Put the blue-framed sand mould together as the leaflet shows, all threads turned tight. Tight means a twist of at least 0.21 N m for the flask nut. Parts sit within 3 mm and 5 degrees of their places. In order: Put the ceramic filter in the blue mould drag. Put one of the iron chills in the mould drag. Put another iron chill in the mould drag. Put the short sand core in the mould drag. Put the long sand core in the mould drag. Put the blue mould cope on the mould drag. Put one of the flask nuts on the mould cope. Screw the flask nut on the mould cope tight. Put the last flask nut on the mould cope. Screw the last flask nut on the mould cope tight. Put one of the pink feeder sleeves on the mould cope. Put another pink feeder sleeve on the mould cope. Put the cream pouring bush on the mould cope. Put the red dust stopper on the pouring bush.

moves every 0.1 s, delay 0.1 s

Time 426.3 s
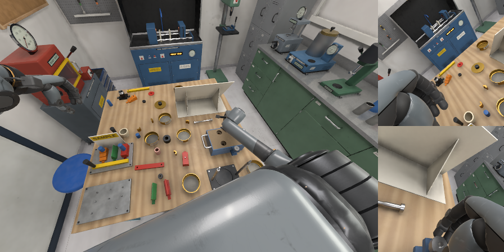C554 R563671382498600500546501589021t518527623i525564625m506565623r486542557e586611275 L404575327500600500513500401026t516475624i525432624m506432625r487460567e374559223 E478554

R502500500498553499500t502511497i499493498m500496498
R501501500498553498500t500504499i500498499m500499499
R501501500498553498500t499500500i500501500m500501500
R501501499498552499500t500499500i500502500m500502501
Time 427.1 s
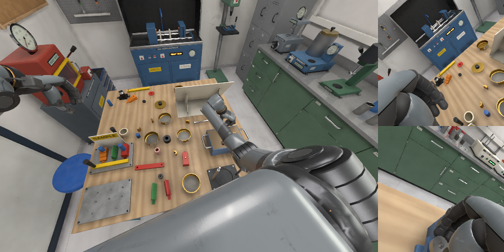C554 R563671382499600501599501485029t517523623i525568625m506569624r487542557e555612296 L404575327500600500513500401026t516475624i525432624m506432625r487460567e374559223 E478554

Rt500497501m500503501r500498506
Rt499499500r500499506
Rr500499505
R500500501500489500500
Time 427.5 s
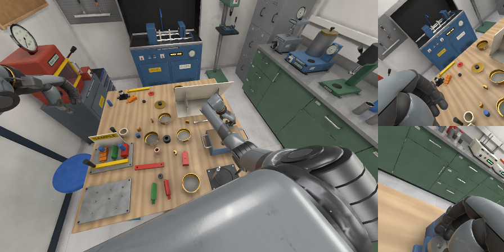C554 R563671382500600500599501485035t517521623i526572625m506572624r487540565e555612297 L404575327500600500513500401026t516475624i525432624m506432625r487460567e374559224 E478554

R500500501500468500500
R501499499501453500500
R501498498501449500500e546505464
R500498498501448500500
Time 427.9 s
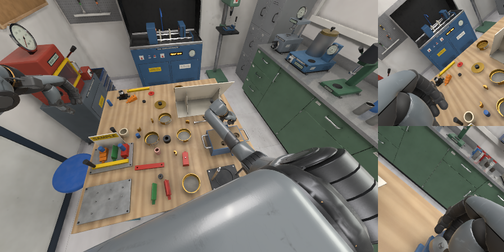C554 R563671382500600500590500543035t517521623i526572625m506572624r487540566e569615285 L404575327500600500512500401026t516475624i525432624m506432625r487460567e374559223 E478554

R499499499501448500500
R498500500501447500500e550483478
R498500500501447500500
R499499500501448501500
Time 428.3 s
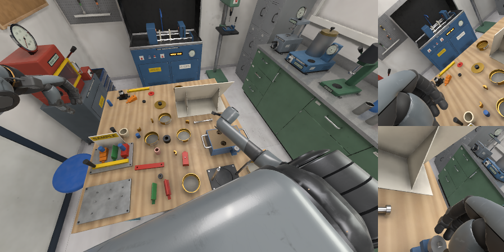C554 R563671382500600500542500591035t517521623i526572625m506572624r487540566e584612277 L404575327500600500512500401026t516475624i525432624m506432625r487460567e374559223 E478554

R499498499501448501500
R499498499501452501500e541453519
R499499500500460501500
R500499501500466501500
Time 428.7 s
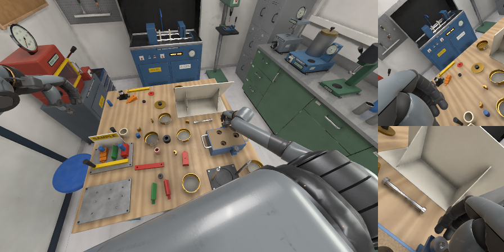C554 R562671381500600500471500596035t517521623i526572625m506572624r487540566e602596279 L404575327500600500513500401026t516475624i525432624m506432625r487460567e374559224 E478554

R500499501500468501500
R502499500500471500500
R503498501500473500500
R502498501500472501500i500499500
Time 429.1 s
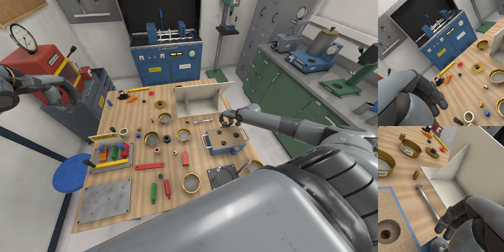C554 R563672381501600500428501569035t517521623i526572625m506572624r487540566e608576294 L404575327500600500513500401026t516475624i525432624m506432625r487460567e374559223 E478554

R500497501501467501500t500505500i499494500m500495500e485518509
R500498500501459500500
R500500500500453500500i499494500m500495500
R500500501500450500500t500503500m500496500
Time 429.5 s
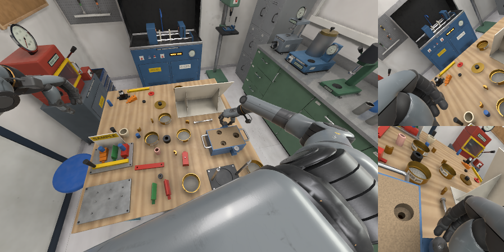C554 R563671381500600501402500518026t517525623i525566625m506568624r487540566e598584302 L404575327500600500513500401026t516475624i525432624m506432625r487460567e374559224 E478554

R499500501500468500500t500499500m500499500
R499499501499508500500t501506499i500496499m500498499r500500499
R500499499499538499500t501514497i499493498m500495498r500500497
R501498498499548499500t502519495i499492497m500493497
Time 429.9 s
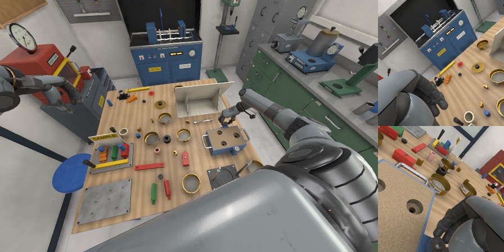C554 R564671380500600500400500508024t516524623i525564625m506565624r487540566e594585304 L404576327500600500513500401026t516475624i525432624m506432625r487460567e375559222 E478554

R500498498500546500500r500500497
R499499499500539501500t504517496i499489497m500493498r500500497
R497499499500533501500i499488497r500500497
R497499499500531500500r500500497e508504483
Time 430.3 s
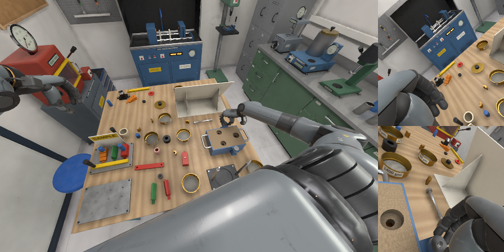C554 R563672381500600499424500565020t515527623i525565625m506563623r487540562e605580294 L404575327500600500513500401026t516475624i525432624m506432625r487460567e374559223 E478554

R497499498500531500500t505516496m500495498r500500497
R498499498500532501500t505514497i499492498m500496499e493537469
R498499499501534501500t505511498i499493498m500497499r500501498
R499499499501539500500t505510498i499494498
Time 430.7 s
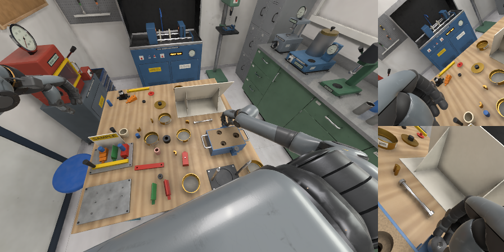C554 R563671381499600499462501592021t515526623i525564625m506563624r487540558e606587284 L404575327500600500512500401026t516475624i525432624m506432625r487460567e373559223 E478554

R499499499500547499500t504508498m500498499r500501499
R499499500500552499500t503507498i499494498r500501499e456543487
R499500500500553500500r500501499
R500500500500553500500t503509498i499491498m500497499r500502499
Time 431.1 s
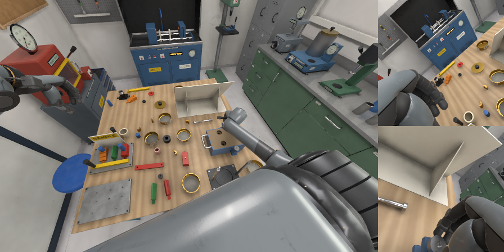C554 R563671381499600500539501592021t516526623i525565625m506564624r487542557e587610275 L404575327500600500513500401026t516475624i525432624m506432625r487460567e374559223 E478554

R500500501499553499500t503511498m500496499
R500500501499553499500t501505499i500496499m500498500r500500501e452510527
R500500501499553499500t499500500i500501500m500501500r500499501
R500501501499553499500t500499500i500502500m500502500
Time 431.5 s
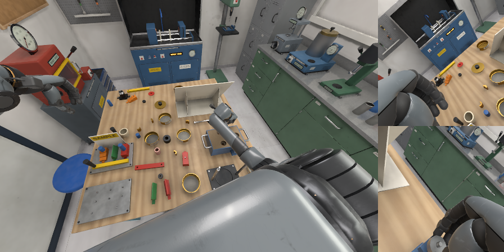C554 R563671382498600500588501547022t517525623i525565625m506563624r486543557e572616282 L404575327500600500513500401026t516475624i525432624m506432625r487460567e374559224 E478554

R500501501499552499500t500499500i500503500m500503500
R500500501500525499500t501499500i500503500m500503500
R500498501501484499500t501498500i500504500m500504500
R501498499501457499500i501506500m500506500r500499504e537509469
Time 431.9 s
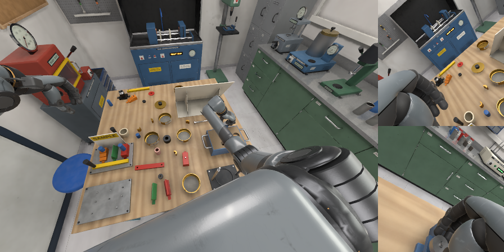C554 R563672382499600500600501501027t516523624i525568625m506567624r487542557e556614293 L404576327500600500513500401026t516475624i525432624m506432625r487460567e375559223 E478554

R500497498501449499500t500498500r500498506
R500498499501448500500m500504501r500498506
R499499500501448500500r500499505e549491472
R498499501502448500500r500500504
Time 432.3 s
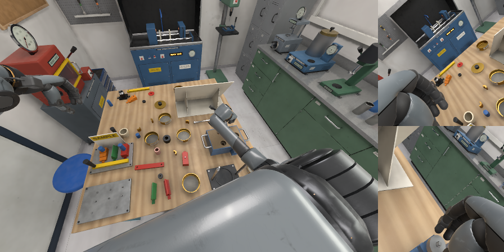C554 R563671382500600499566501575035t517521624i526573625m506573625r487540564e578614278 L404575327500600500512500401026t516475624i525432624m506432625r487460567e374559224 E478554

R498499501502448501500
R499498500501447501500e548468497
R499498499501448500500
R499498500501453501500
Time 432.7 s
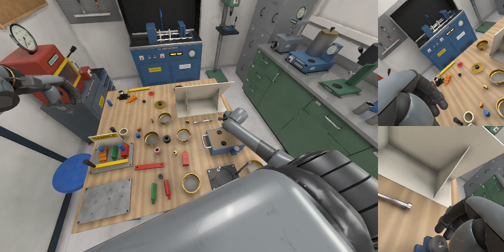C554 R562672381501600500493500600035t517521624i526573625m506573625r487540566e598602276 L404575327500600500513500401026t516475624i525432624m506432625r487460567e374559223 E478554

R499498501501460501500
R499498502501465501500
R500499501500468501500
R502498501500470500500
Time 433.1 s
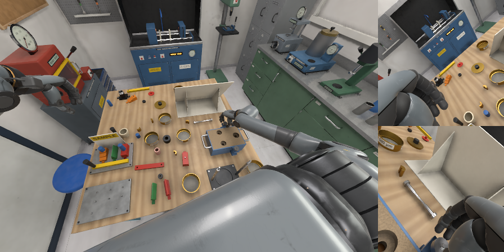C554 R562672380500600500442500581035t517521624i526573625m506573625r487540567e608583288 L404575327500600500513500401026t516475624i525432624m506432625r487460567e374559223 E478554

R503498501501470500500
R502498501500469500500t500503500i500497500m500497500
R500498501500464501500t500505500i499494500m500495500
R499498501500458501500t500505500m500495500
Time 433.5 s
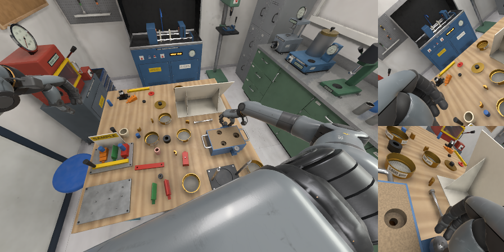C554 R563672381500600500411500545030t517523624i526570625m506570625r487540567e604581297 L404575327500600500513500401026t516475624i525432624m506432625r487460567e374559223 E478554

R499499502501453501500t500504500i499494500m500495500
R499499502501451500500t500501500m500496500
R499499501500479500500t500504499i500497499m500498499
R499498501498520500500t501512497i500496498m500496498r500500497e516495486
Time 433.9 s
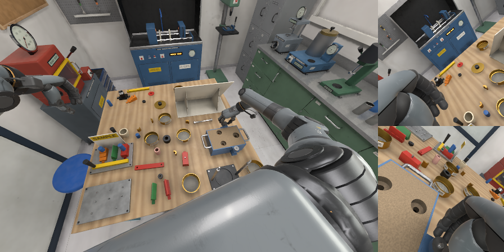C554 R563671381499600501400499491024t517524624i525565625m506565625r487540567e592585306 L404575327500600500513500401026t516475624i525432624m506432625r487460567e374559223 E478554

R500498499498543499500t501519495i500493498m500494497
R500498498499547500500r500500497
R499498499500543500500t503518496i499491498m500493498r500500497
R498499500500536500500m500491497r500500497
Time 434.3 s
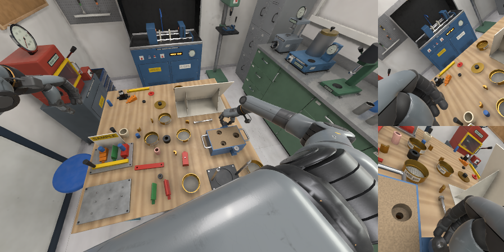C554 R563672381500600499415500553021t515528623i525565625m506566624r487540563e604580296 L404575327500600500512500401026t516475624i525432624m506432625r487460567e373559223 E478554

R498499500500531500500t504516496i499490497r500500497e512491488
R498499500500529500500t504513497i499493498m500494498r500500497e507506482
R498499499500530501500t504511497i500495498m500495498
R498498499501531501500t504510498m500496499r500501498
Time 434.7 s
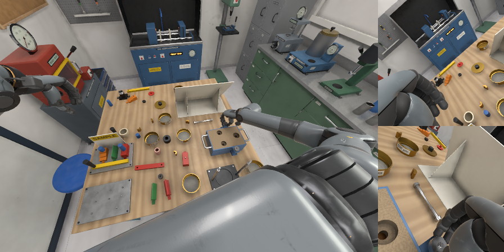C554 R563671381500600499447501585021t515527624i525564624m506565624r487540559e608582288 L404575327500600500512500401026t516475624i525432624m506432625r487460567e374559223 E478554

R499499500501532500500t504509498r500501498
R499499500500538499500m500494498
R500499501500547499500t503510498i499494499r500501499
R501499501500552499500t503511497m500493497
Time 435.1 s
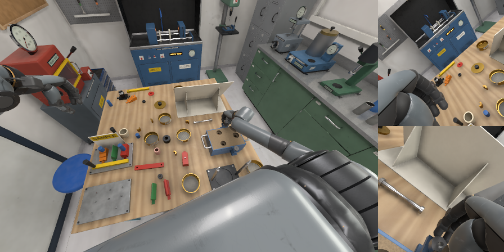C554 R562671381499600499500501600021t517527624i525565624m506566624r487541557e598601277 L404575327500600500513500401026t516475624i525432624m506432625r487460567e374559223 E478554

R501500500500553499500t503512497i499493498r500502499
R501500501499553499500t502511497
R501500501499553499500t501510497m500494498e451520519
R502500500499553499500t500505499i500497499m500497499r500499500
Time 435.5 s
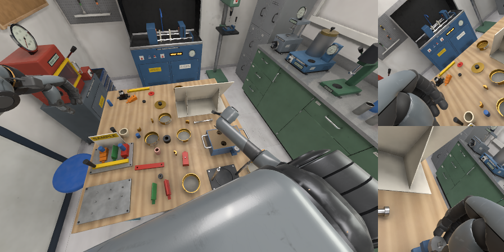C554 R563671382498600500571501571021t518527624i525564624m506565624r486543556e578614279 L404575327500600500513500401026t516475624i525432624m506432625r487460567e374559223 E478554

R501501500499553499500t500501500i500501500m500501500
R501501500498553499500t501500500i500502500m500502500
R501501499498552499500t501500500i500503501m500503501
R500501499498538499500t501499499i500503500m500503500
